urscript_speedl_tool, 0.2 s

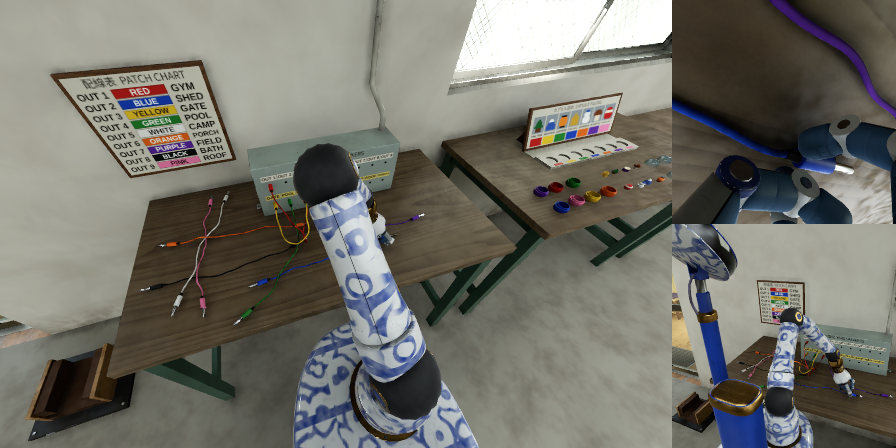R 151 701 540, 34 93 14, 86 -37 35, 27, tips 0 28 102, 16 9 133, -16 9 133. Base. Camera 705, 0 75 66, 100 0 0

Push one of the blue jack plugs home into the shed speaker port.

speedl(in_tool([0.002, -0.001, 0.010, 0.00, 0.00, 0.00]), a=5)
rq_move(208)
set_thumb([0.000, 0.000, 0.000])
set_index([0.000, 0.000, 0.000])
set_middle([0.000, 0.000, 0.000])
set_base([0.000, 0.000, 0.00])
